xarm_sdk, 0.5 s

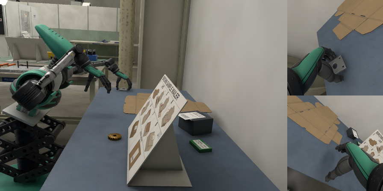R 452 -228 934, 0 0 -100, 100 0 0, 96, tips 15 -12 123, 21 106 124, 4 106 125, -13 107 122, -28 104 102. L 571 332 815, 4 1 -100, -100 8 -4, 72, tips 15 -1 124, 21 -88 125, 4 -88 126, -12 -89 122, -27 -89 109. Base. Camera 620 -1421 1232, 6 96 -26, 100 -5 6
right.set_servo_cartesian([451.9, -228.0, 934.4, -179.9, 0.0, 90.0])
right.set_gripper_position(850)
right.move_thumb(14.9, -12.0, 123.1)
right.move_index(21.1, 105.6, 124.2)
right.move_middle(3.9, 106.3, 125.3)
right.move_ring(-12.6, 106.7, 121.6)
right.move_little(-28.1, 104.4, 102.2)
left.set_servo_cartesian([571.4, 331.8, 815.5, -177.9, 0.6, -94.6])
left.set_gripper_position(635)
left.move_thumb(15.2, -1.4, 124.4)
left.move_index(20.9, -88.0, 125.4)
left.move_middle(3.6, -88.1, 125.5)
left.move_ring(-12.5, -88.8, 121.7)
left.move_little(-27.1, -89.0, 109.2)
base.move(0.0, 0.0, 0.0)

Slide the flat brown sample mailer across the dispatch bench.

right.set_servo_cartesian([452.0, -227.9, 934.4, -179.9, 0.0, 90.0])
left.set_servo_cartesian([571.9, 332.3, 870.8, -177.8, 0.6, -94.6])
left.set_gripper_position(602)
left.move_thumb(15.3, -5.4, 124.3)
left.move_index(20.8, -88.3, 125.3)
left.move_middle(3.7, -88.7, 125.5)
left.move_ring(-12.4, -89.3, 121.6)
left.move_little(-27.3, -90.6, 109.1)
